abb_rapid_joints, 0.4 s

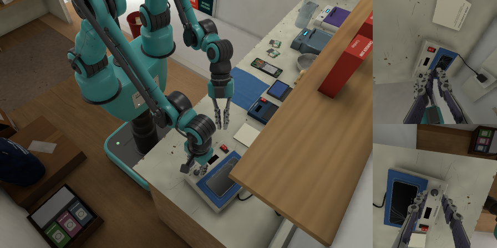R joints 2 35 137 0 90 -87, 558 -193 111, 0 0 -100, -100 9 0, 38. L joints -17 17 136 12 62 -50, 546 -32 196, 39 -32 -86, 85 47 21, 10. Torso joints 228. Camera 747 -493 916, -35 44 -83, 78 63 1
T_ROB_R: MoveAbsJ [1.7,34.5,136.6,0.3,89.8,-86.5], vmax, fine, tool0;
T_ROB_R: g_MoveTo 38.1;
T_ROB_L: MoveAbsJ [-17.2,17.2,135.9,12.4,61.7,-50.0], vmax, fine, tool0;
T_ROB_L: g_MoveTo 9.6;
Set_torso [228.0];

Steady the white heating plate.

T_ROB_R: MoveAbsJ [1.7,34.5,136.6,0.3,89.8,-86.6], vmax, fine, tool0;
T_ROB_L: MoveAbsJ [-20.0,36.2,146.5,9.5,68.9,-80.5], vmax, fine, tool0;
T_ROB_L: g_MoveTo 0.3;
